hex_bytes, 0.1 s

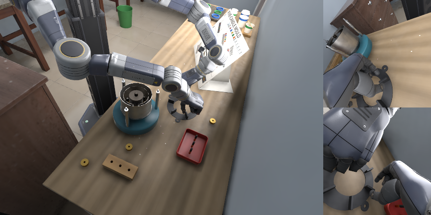R 179 599 480, 0 100 0, 98 0 21, 13, tips 15 27 125, 15 66 126, 6 44 74, -10 40 66, -21 39 60. L 155 598 602, 0 100 0, 98 0 20, 13, tips 15 -27 125, 15 -66 125, 6 -44 74, -10 -40 66, -22 -39 60. Base. Camera 649, 8 77 63, 100 -10 0

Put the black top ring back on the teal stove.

8037FC83F80480181CDD18008008008008008008008008008008008008008008007FF80483D80380281CDBB800800800800800800800800800800800800800800800800800800
